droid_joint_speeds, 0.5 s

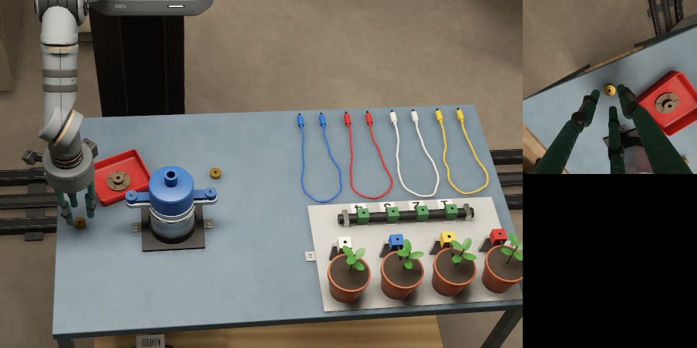R joints 38 -35 56 84 -12 46 -127, 619 -118 58, 1 0 -100, -93 -37 -1, 39. Torso joints 821. Camera 1650 99 1634, -58 10 -81, 7 99 7

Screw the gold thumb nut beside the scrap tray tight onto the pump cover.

[-0.01, 0.01, 0.18, -0.05, 0.04, -0.15, 0.04, 0.70, 0.000]
